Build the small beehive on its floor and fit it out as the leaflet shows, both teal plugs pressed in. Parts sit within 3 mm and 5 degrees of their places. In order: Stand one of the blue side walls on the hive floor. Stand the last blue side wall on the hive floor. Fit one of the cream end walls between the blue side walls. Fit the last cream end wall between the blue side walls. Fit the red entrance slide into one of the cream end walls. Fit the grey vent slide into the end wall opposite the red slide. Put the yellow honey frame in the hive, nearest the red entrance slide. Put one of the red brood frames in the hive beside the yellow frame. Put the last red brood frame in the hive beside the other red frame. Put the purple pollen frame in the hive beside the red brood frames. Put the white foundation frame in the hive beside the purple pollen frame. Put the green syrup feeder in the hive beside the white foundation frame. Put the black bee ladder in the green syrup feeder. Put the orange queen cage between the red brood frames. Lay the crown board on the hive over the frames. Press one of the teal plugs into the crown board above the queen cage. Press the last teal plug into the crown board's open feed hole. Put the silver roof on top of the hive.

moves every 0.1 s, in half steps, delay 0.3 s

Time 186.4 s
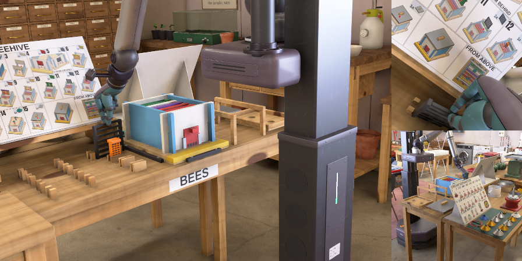C516 R422593620499600500434499575000t515536624i517552625m506544570r490540562l479539556e469461578

R502420501
R502390501m500500497r500501498l500501498
R503372499
R503364499
R511366506m500501498r499501499l500501499
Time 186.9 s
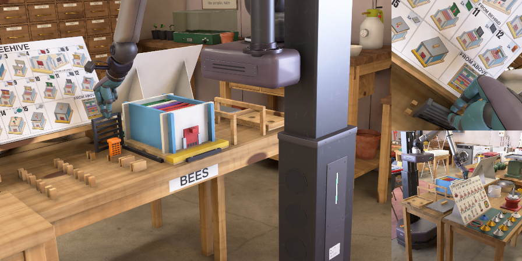C516 R422583620499600501434499575000t515536624i516552626m506544566r491540558l479539553e474454573

R524374522500502500500
R547398545500504500500
R570430569500506500500r500502499l500501499
R587458588501508498500
R595474595501508498500
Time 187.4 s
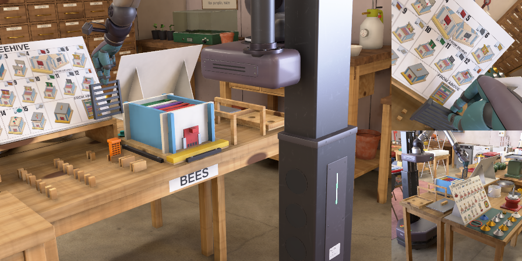C516 R425557623499600501434499575000t515536624i516552626m506545563r490541557l478541551e486440559

R596480598503508499500
R599480596502508501500
R594492592503508499500
R586510585500508500500
R567530566
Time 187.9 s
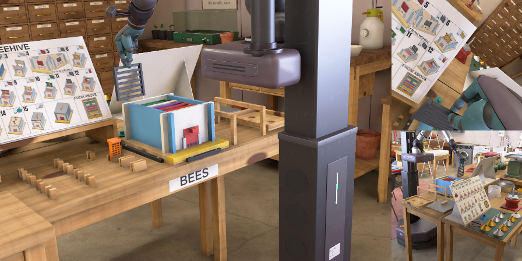C516 R443551642500600501439499579000t515536624i516552626m506545563r490543556l478542551e497431577

R542542541500504500500
R523538519
hold
hold
hold
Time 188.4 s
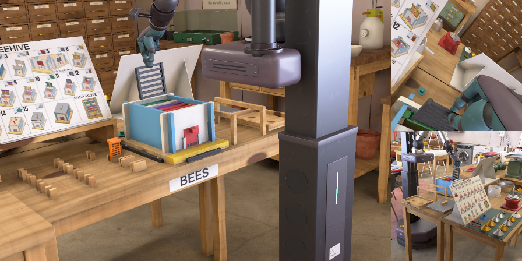C516 R456556655500600501442499581000t515536624i516552626m506545563r490543556l478542551e505431595

hold
R503504499503498503500
R503506497507498509500
R508510496508498512500
R506510496508498512500
